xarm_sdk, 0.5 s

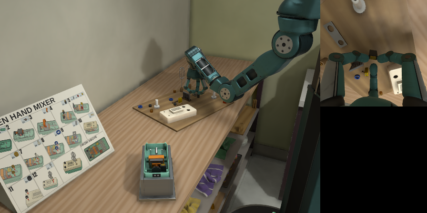R 358 -408 64, -5 3 -100, 26 96 2, 18, tips 0 -21 136, 16 9 136, -10 6 132. Base. Camera 511 1020 702, 2 -89 -45, -100 -2 -1
arm.set_servo_cartesian([357.9, -407.8, 64.1, 178.9, -3.5, 164.8])
arm.set_gripper_position(102)
arm.move_thumb(0.0, -21.2, 136.4)
arm.move_index(15.8, 9.1, 136.1)
arm.move_middle(-10.4, 6.0, 132.3)
base.move(0.0, 0.0, 0.0)

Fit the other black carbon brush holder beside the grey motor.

arm.set_servo_cartesian([389.5, -369.3, 98.9, 179.0, -3.6, 170.9])
arm.set_gripper_position(17)
arm.move_thumb(0.0, -16.2, 133.2)
arm.move_index(9.1, 5.3, 131.7)
arm.move_middle(-10.7, 6.0, 132.3)
